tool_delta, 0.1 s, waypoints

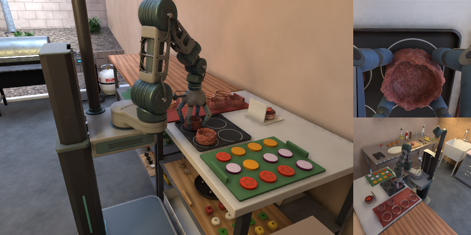R 82 488 964, 0 100 0, 36 0 93, 83, tips 0 -50 157, 51 0 158, 0 52 158, -50 0 158. Base. Camera 527, 0 44 90, 100 -1 0

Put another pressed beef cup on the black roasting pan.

R500499504500500500486t500504500i494500499m500493499r506500499 B500500500
